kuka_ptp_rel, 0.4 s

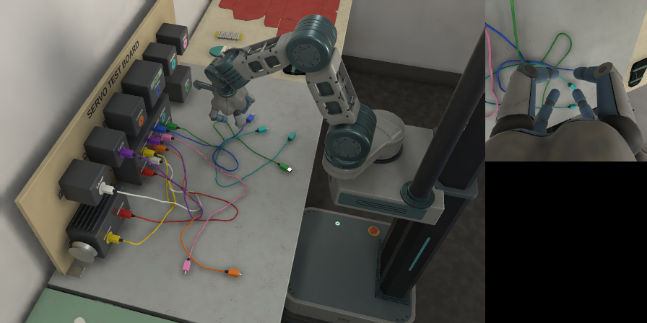R joints -58 63 22 111 29 42 116, 496 -24 928, -2 -36 -93, -79 -57 24, 43, tips 0 -31 157, 32 0 158, 0 31 158, -31 0 157. Torso joints 590. Base. Camera 223 992 1932, 15 -63 -76, -97 -24 1

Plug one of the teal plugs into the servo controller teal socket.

PTP_REL {A1 1.13, A2 -7.71, A3 12.08, A4 -9.38, A5 19.51, A6 10.62, A7 14.45}
SET_torso({t1 -0.8})
